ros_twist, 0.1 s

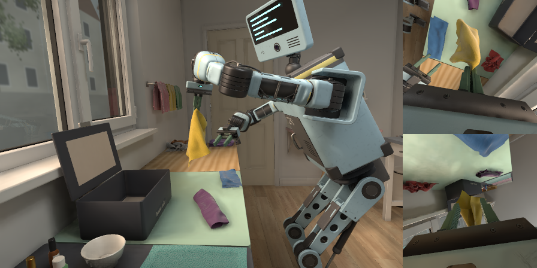R 453 -39 172, 43 80 -42, -88 47 1, 47. L 548 76 348, 18 -4 -98, 95 27 17, 3. Base. Camera 396 1146 389, 12 -98 -14, -99 -12 -5

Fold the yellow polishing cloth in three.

right_twist: {linear: {x: 0.037, y: 0.040, z: 0.018}, angular: {x: 0.21, y: 0.15, z: 0.34}}
right_gripper: {position: 0.047}
left_twist: {linear: {x: 0.000, y: -0.002, z: 0.026}, angular: {x: 0.01, y: 0.00, z: 0.08}}
left_gripper: {position: 0.003}
cmd_vel: {linear: {x: 0.000, y: 0.000}, angular: {z: 0.00}}
